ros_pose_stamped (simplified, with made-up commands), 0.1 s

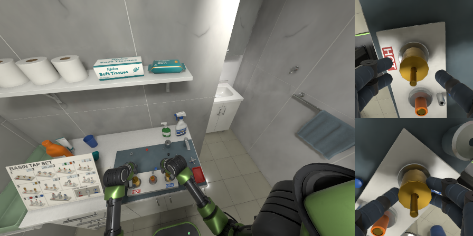R 422 -19 1008, 0 0 -100, -76 -65 0, 31, tips 0 -25 144, 12 23 146, -12 24 146. L 427 190 1027, 0 0 -100, 97 -26 0, 55, tips 0 37 145, 12 -36 147, -12 -36 146. Base. Camera 113 -16 1792, 71 -14 -69, -19 -98 0
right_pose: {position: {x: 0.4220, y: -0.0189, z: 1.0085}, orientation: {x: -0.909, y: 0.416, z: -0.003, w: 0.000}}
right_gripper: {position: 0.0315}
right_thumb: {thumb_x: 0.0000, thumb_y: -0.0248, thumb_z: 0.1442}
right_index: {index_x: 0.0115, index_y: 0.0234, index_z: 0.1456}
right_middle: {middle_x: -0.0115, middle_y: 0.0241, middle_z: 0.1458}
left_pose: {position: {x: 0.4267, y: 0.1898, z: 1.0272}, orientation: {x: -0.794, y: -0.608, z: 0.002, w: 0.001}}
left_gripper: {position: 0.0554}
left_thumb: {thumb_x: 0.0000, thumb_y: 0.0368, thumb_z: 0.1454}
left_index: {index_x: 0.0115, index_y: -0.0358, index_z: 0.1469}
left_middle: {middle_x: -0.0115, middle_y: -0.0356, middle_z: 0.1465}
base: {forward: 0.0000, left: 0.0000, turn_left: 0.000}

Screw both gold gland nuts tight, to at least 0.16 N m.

right_pose: {position: {x: 0.4221, y: -0.0187, z: 1.0080}, orientation: {x: -0.909, y: 0.417, z: -0.003, w: 0.001}}
right_gripper: {position: 0.0167}
right_thumb: {thumb_x: 0.0000, thumb_y: 0.0012, thumb_z: 0.1341}
right_index: {index_x: 0.0115, index_y: 0.0032, index_z: 0.1386}
right_middle: {middle_x: -0.0115, middle_y: 0.0038, middle_z: 0.1388}
left_pose: {position: {x: 0.4268, y: 0.1903, z: 1.0076}, orientation: {x: -0.786, y: -0.618, z: -0.001, w: 0.004}}
left_gripper: {position: 0.0551}
left_thumb: {thumb_x: 0.0000, thumb_y: 0.0365, thumb_z: 0.1454}
left_index: {index_x: 0.0115, index_y: -0.0356, index_z: 0.1470}
left_middle: {middle_x: -0.0115, middle_y: -0.0351, middle_z: 0.1467}
